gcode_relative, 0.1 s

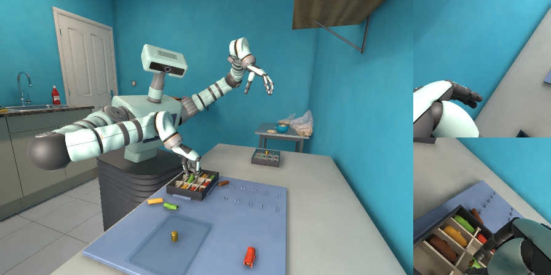R 474 -161 44, -2 11 -99, 98 21 0, 6, tips 13 25 105, 13 51 106, 5 37 56. L 561 159 318, 0 0 -100, -100 0 0, 81, tips 13 10 103, 18 -89 104, 3 -90 105. Camera 868 -657 329, -55 80 -24, 82 57 2

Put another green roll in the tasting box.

T1 G91 G1 X0.0 Y0.0 Z0.0 A0.0 B0.0 C0.0 S13.6
T1 M100 (thumb) 0.0 -1.1 -0.5
T1 M100 (index) 0.0 2.0 -0.5
